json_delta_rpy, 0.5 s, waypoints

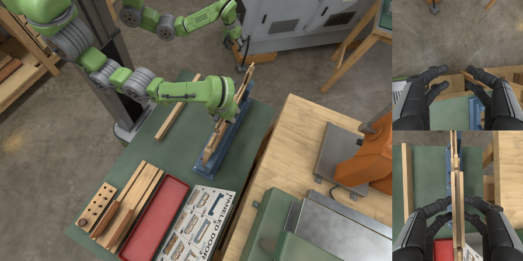R 639 -110 310, 7 34 -94, 100 -1 7, 15, tips 18 -15 145, 18 16 145, -18 15 145, -18 -16 145. L 496 391 169, 26 25 -93, 97 -7 25, 34, tips 18 25 147, 18 -25 146, -18 -25 146, -18 25 146. Base. Camera 712 -497 972, -19 38 -91, 88 47 1

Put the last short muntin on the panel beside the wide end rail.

{"right": {"position": {"x": 0.0, "y": -1.5, "z": -7.0}, "rotation": {"roll": 0.1, "pitch": 0.2, "yaw": 0.0}, "grip": 0.00, "thumb": {"thumb_x": 0.0, "thumb_y": 30.9, "thumb_z": -19.4}, "index": {"index_x": 0.0, "index_y": -42.8, "index_z": -29.5}, "middle": {"middle_x": 0.0, "middle_y": -42.1, "middle_z": -27.1}, "ring": {"ring_x": 0.0, "ring_y": 43.0, "ring_z": -30.2}}, "left": {"position": {"x": 0.1, "y": 0.0, "z": 0.0}, "thumb": {"thumb_x": 0.0, "thumb_y": 0.1, "thumb_z": 0.0}, "index": {"index_x": 0.0, "index_y": 0.4, "index_z": -0.2}, "middle": {"middle_x": 0.0, "middle_y": -0.6, "middle_z": 0.0}, "ring": {"ring_x": 0.0, "ring_y": -0.5, "ring_z": -0.6}}, "base": {"forward": 0.2, "left": 0.0, "turn_left": 0.0}}
